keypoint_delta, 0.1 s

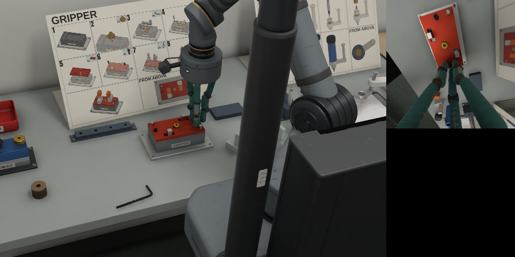R 53 885 1163, 0 100 0, -76 0 65, 15. Base. Camera 951, 3 62 78, 100 -5 0

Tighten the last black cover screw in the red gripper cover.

R500500500501500501499500499
